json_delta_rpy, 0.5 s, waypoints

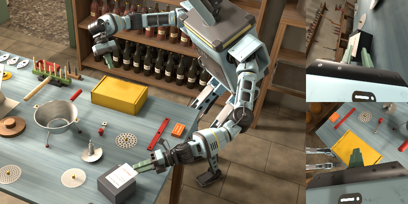R 644 -100 212, -4 67 -74, 100 6 -1, 0. L 772 457 77, 93 -25 -26, -29 -9 -95, 28. Base. Camera 1238 1341 1265, -39 -66 -64, -88 48 5

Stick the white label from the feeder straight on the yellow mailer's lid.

{"right": {"position": {"x": -0.1, "y": 0.0, "z": 0.0}}, "left": {"position": {"x": 12.7, "y": -2.9, "z": 5.2}, "rotation": {"roll": 0.0, "pitch": 0.0, "yaw": 0.3}, "grip": 0.00}, "base": {"forward": 0.0, "left": -0.1, "turn_left": 0.0}}
